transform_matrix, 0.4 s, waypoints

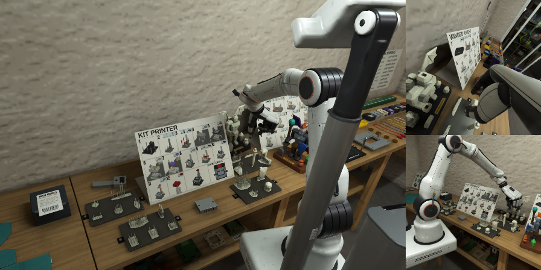R 689 -64 163, 19 5 -98, 33 -94 1, 21, tips 21 37 177, 22 96 178, 9 61 105, -14 58 94, -31 56 85. Base. Camera -433 507 853, 83 -22 -51, -22 -97 6
matrix: 0.926 0.328 0.185 0.689 0.325 -0.944 0.050 -0.064 0.191 0.014 -0.981 0.163; gripper: 0.021; thumb: 0.021 0.037 0.177; index: 0.022 0.096 0.178; middle: 0.009 0.061 0.105; ring: -0.014 0.058 0.094; little: -0.031 0.056 0.085
base: 0.000 0.000 0.000

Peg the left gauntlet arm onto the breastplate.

matrix: 0.938 0.305 0.164 0.630 0.300 -0.952 0.054 -0.135 0.173 -0.002 -0.985 0.108; thumb: 0.020 0.037 0.177; index: 0.021 0.097 0.178; middle: 0.009 0.061 0.106; little: -0.030 0.055 0.084
